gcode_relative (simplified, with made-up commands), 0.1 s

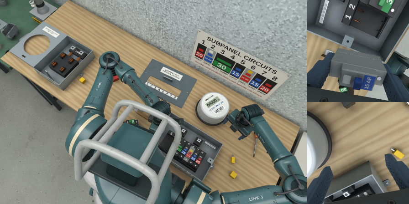R 462 -241 958, 0 1 -100, -32 -95 0, 87. L 270 49 977, 0 1 -100, -98 -18 0, 75. Base. Camera -25 -105 1977, 36 22 -91, 55 -83 1

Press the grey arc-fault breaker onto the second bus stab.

T2 G91 G1 X-0.1 Y-19.0 Z-3.7 A0.3 B-0.2 C-2.3 S65.4
